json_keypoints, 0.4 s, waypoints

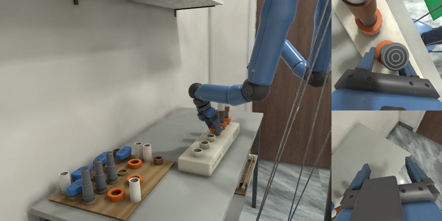R 489 -398 348, 65 -29 -71, -40 -91 0, 94. L 442 72 101, -14 -43 -89, -95 31 0, 58. Base. Camera -314 1080 542, 71 -65 -27, -68 -73 -5
{"right": {"points": [411.6, -363.7, 432.8, 512.1, -345.9, 347.8, 466.1, -450.2, 347.9]}, "left": {"points": [458.6, 124.4, 207.5, 405.3, 84.4, 100.4, 479.3, 60.5, 100.7]}, "base": [0.0, 0.0, 0.000]}

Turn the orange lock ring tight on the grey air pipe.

{"right": {"points": [411.4, -363.7, 433.3, 511.7, -345.7, 348.1, 465.8, -450.0, 348.2]}, "left": {"points": [476.7, 116.9, 207.5, 414.8, 94.6, 100.3, 475.4, 50.6, 100.7]}, "base": [-0.4, 0.5, 0.000]}
